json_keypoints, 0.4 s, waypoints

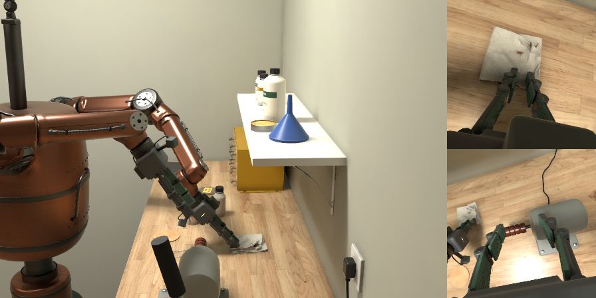R 568 -390 274, 57 0 -82, 0 -100 0, 69. L 702 -124 28, 64 0 -77, 0 -100 0, 19. Camera 649 -1678 811, 1 96 -28, 100 -2 -1
{"right": {"points": [499.1, -389.7, 371.9, 567.9, -345.4, 273.6, 568.0, -434.0, 273.6]}, "left": {"points": [624.7, -123.7, 119.7, 701.8, -143.4, 27.8, 701.8, -104.0, 27.8]}}

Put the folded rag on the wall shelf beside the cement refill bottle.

{"right": {"points": [499.4, -389.7, 371.7, 568.2, -345.4, 273.4, 568.2, -434.0, 273.4]}, "left": {"points": [624.4, -132.7, 119.6, 701.6, -159.6, 27.7, 701.6, -105.5, 27.8]}}
